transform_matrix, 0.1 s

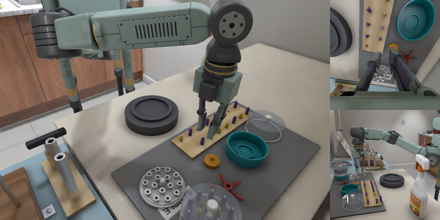R 748 168 118, -1 -1 -100, 88 48 -1, 21. Base. Camera 1065 -94 456, -73 34 -60, 40 92 2
matrix: -0.482 0.876 -0.008 0.748 0.876 0.482 -0.007 0.168 -0.002 -0.010 -1.000 0.118; gripper: 0.021
base: 0.000 0.000 0.000

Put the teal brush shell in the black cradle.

matrix: -0.342 0.940 -0.001 0.784 0.940 0.342 0.004 0.213 0.004 0.000 -1.000 0.104
